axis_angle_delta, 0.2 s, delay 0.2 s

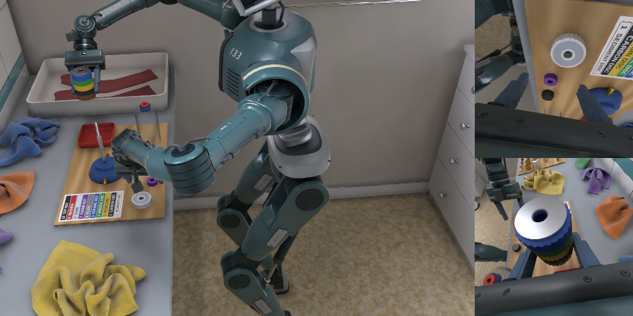R 559 -97 231, 0 82 -58, 100 0 0, 55. L 390 145 74, -7 -42 -91, 99 -15 -1, 80. Base. Camera 212 1245 1003, -6 -78 -62, -100 9 -2

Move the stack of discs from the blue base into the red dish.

right position: 1.5 -4.8 -5.6; rotation: 0.15 0.99 -0.08 0.2; gripper: 4.7
left position: 0.8 4.2 -0.1; rotation: -0.96 0.11 0.27 17.2
